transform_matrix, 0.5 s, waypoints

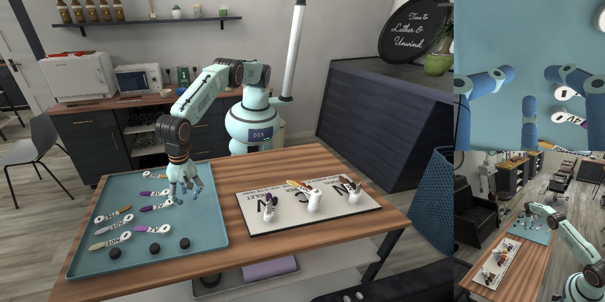R 542 -433 59, 0 0 -100, -29 -96 0, 37, tips 0 -27 146, 23 14 146, -23 13 146. Base. Camera 1094 -394 567, -83 16 -53, 21 98 -3
matrix: 0.958 -0.287 -0.004 0.542 -0.287 -0.958 0.002 -0.433 -0.005 0.000 -1.000 0.059; gripper: 0.037; thumb: 0.000 -0.027 0.146; index: 0.023 0.014 0.146; middle: -0.023 0.013 0.146
base: 0.000 0.000 0.000

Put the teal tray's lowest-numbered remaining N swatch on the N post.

matrix: 0.956 -0.293 0.003 0.541 -0.293 -0.956 -0.008 -0.441 0.005 0.007 -1.000 0.056; thumb: 0.000 -0.026 0.146; index: 0.022 0.014 0.146
